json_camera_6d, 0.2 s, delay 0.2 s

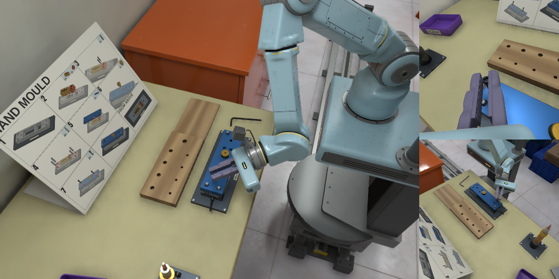R 13 77 799, -93 37 5, -29 -79 54, 8. Camera 1520, -1 -62 -79
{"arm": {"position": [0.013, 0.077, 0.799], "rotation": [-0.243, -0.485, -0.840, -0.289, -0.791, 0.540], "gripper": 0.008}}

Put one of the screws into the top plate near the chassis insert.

{"arm": {"position": [0.022, 0.069, 0.810], "rotation": [-0.155, -0.584, -0.797, -0.210, -0.768, 0.604], "gripper": 0.000}}
